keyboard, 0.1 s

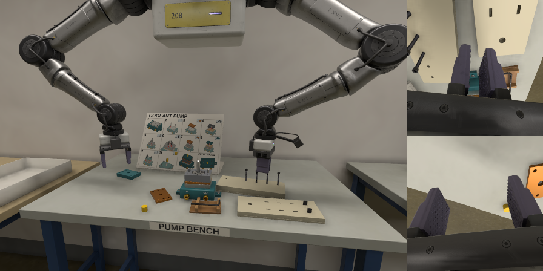R -321 250 744, 0 100 0, 89 0 46, 72. L 199 255 677, 0 100 0, -44 0 -90, 15. Base. Camera 1240, 0 21 98, 100 1 0

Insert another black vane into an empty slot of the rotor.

L> d21 f9 s7 q2
